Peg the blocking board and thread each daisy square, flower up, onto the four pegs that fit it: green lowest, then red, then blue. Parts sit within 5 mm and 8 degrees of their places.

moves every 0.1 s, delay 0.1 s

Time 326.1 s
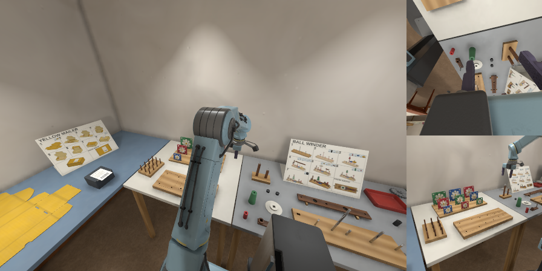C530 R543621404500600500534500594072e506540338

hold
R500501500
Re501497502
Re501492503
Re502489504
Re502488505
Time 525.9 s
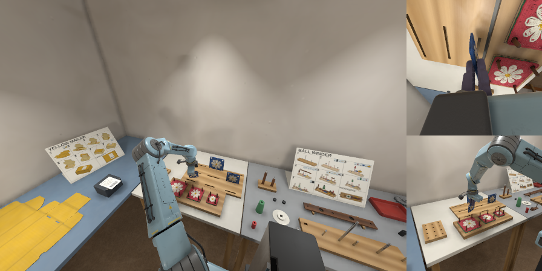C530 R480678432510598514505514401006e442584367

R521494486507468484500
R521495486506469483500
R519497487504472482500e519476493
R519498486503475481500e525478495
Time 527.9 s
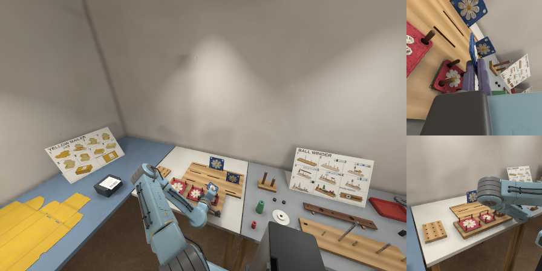C530 R511678394537514592535406500006e429622369

R502509484502496475500e497545493
R503510488501497481500e495543488
R500508494501498489500
R501506498
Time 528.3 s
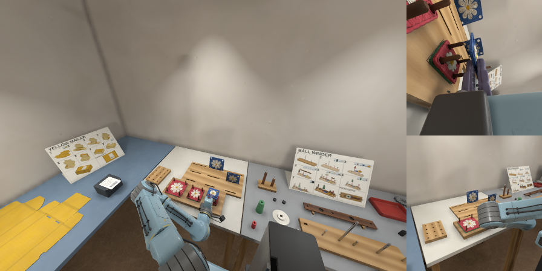C530 R512682387534501594502400500006e426645364

hold
R500501500
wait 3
R500501501
R499503501500500499500
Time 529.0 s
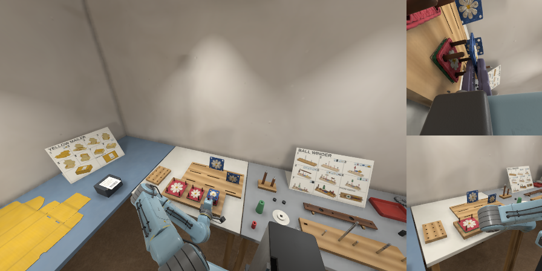C530 R512684387534500594501400500006e425648363

R499505501
R500506500
R500506500
R500506500
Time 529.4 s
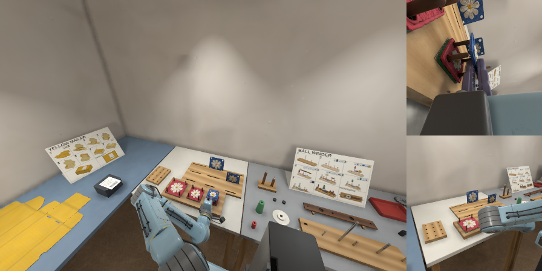C530 R511686387534500594500400500006e425650363

R500506500
R500506500
R500505500
R500505500
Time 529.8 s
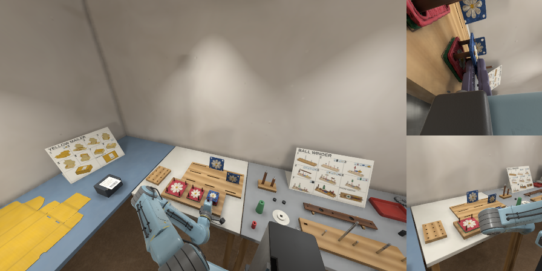C530 R511688388534500594500400500006e425652362

hold
R500501500
Re501497503
hold
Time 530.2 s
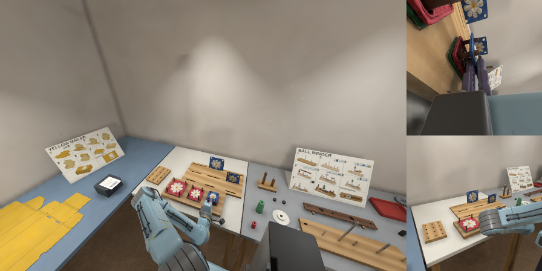C530 R511690388534500594500400500006e425653362

hold
R500500500500500500524
hold
hold
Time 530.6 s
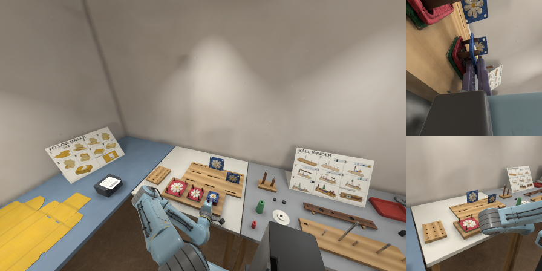C530 R511689387534500594500400500006e426652363

hold
hold
hold
hold
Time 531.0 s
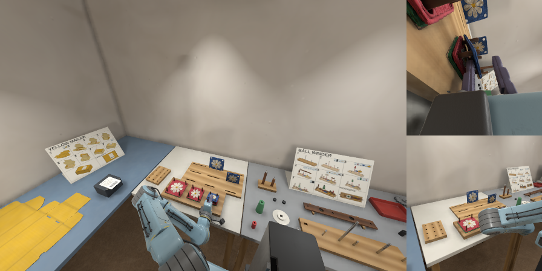C530 R511689387534500594500400500030e426652363

R499500497
R498499495
R497499492
R497499489
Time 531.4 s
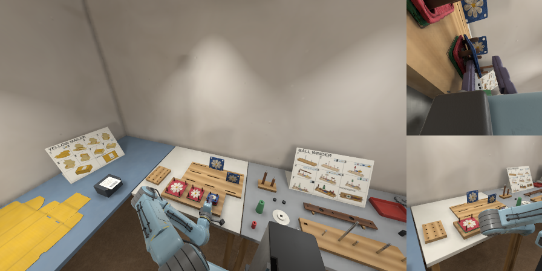C530 R511689386534500594500400500030e425653362

R496499487
R495497487e493505492
R495488491505504505500e492489497
R495479497512508512500e491471503
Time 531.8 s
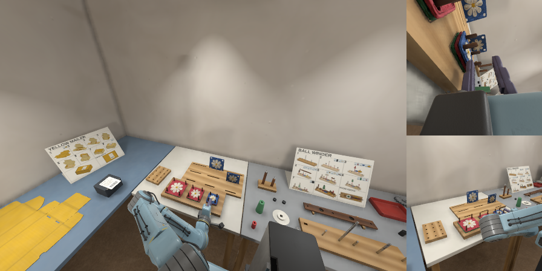C530 R509688381534500594500400500030e422656358

R499475507514511520500
R504474518512512526500e502433517
R508476528508511532500e505427513
R509479533504510535500e508424507
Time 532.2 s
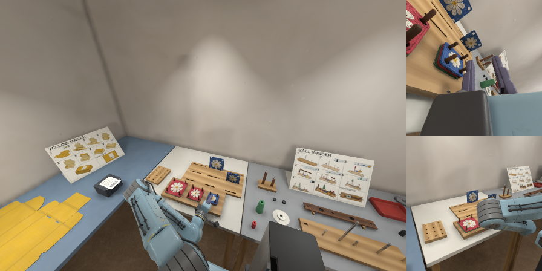C530 R509678384549495587526406480030e420636362

R510482535501509535500e514424504
R510485536499508534500e520428502
R511486537498508534500e525434500
R510488538498508533500e531439499
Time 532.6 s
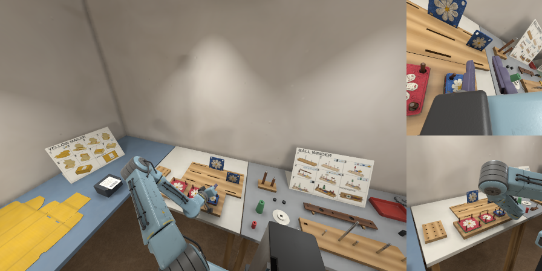C530 R513671399556521580567432471030e427603365

R510489540498510533500e548434500
R511491542498512534500e563435500
R512492545499514535500e570443499
R511493545498517533500e569458498
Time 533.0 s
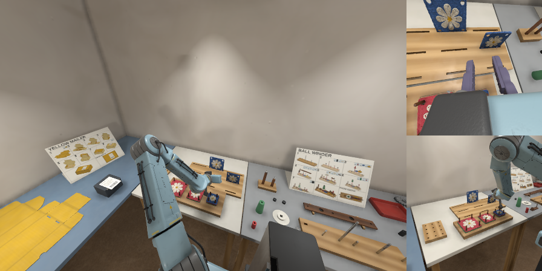C530 R518666417549550571587472460030e446576365

R509494544497519532500e565472499
R508496543498521532500
R509498543498523531500
R508499541498524530500
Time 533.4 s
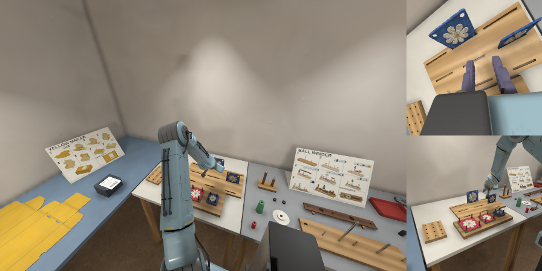C530 R522664436537573558576513436030e474563365

R506501537498525528500
R504502534497526526500
R503503532496527524500
R502504528495527520500
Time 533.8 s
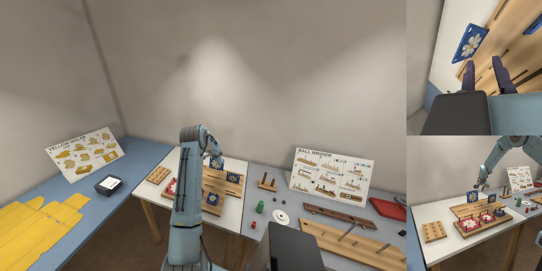C530 R525663453522587544535535413030e490570371

R502504525494527518500
R501505521494525515500
R502505516495522512500
R500506512496518509500
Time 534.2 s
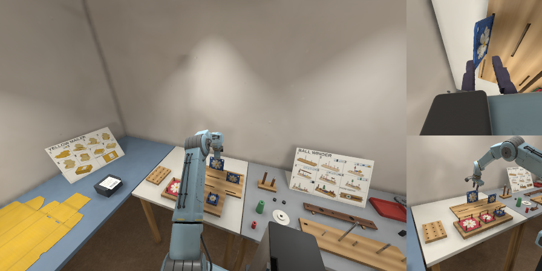C530 R526665464512595529489530405030e492587379

R500507508497513506500
R500508505
R500509502500502501500
R500507500
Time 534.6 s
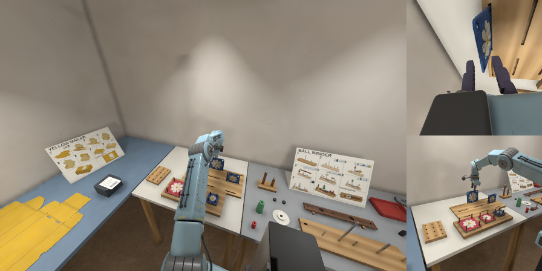C530 R526668468508597522467524409030e496598383

hold
hold
hold
hold
R500508501
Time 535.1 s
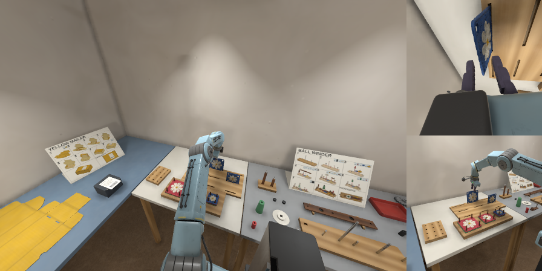C530 R526669468508597523467524409030e496599383

R499515502499499500500
R498516499497499501500
R498512495496500501500
R497507491495500502500
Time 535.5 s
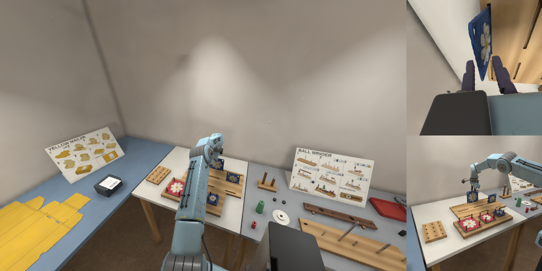C530 R525674468507598520467522408030e496603384

R495505489493500503500
R496502488493500502500
R497502490495500502500
R498501494497500501500
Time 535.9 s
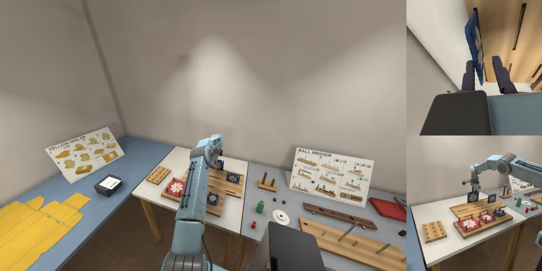C530 R524677464504599512467512407030e496604384

hold
hold
hold
R500500500500500500470
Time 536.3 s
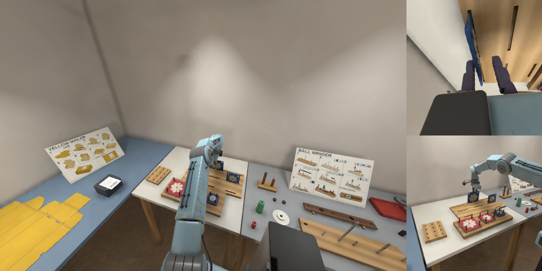C530 R524677463503600509467510406030e496604384

hold
hold
hold
hold
